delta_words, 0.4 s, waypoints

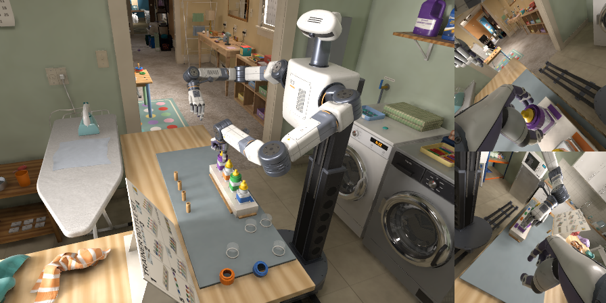R -122 640 1463, 0 100 -1, 35 -1 -94, 16, tips 15 25 124, 15 69 126, 6 43 74, -10 40 66, -22 39 59. L 6 745 1236, 0 100 -1, 15 -1 -99, 58, tips 15 -10 125, 24 -83 125, 6 -83 125, -10 -41 65, -21 -39 59. Base. Camera 866, 2 50 86, 100 -4 0

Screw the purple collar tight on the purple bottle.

R right 0 tipaway 0 close 1t500500500i500500500m500500500r500500500l500500499 L away 1 ccw 45 open 1t500500500i500499500m500499500r500501501l500500501 B500500500
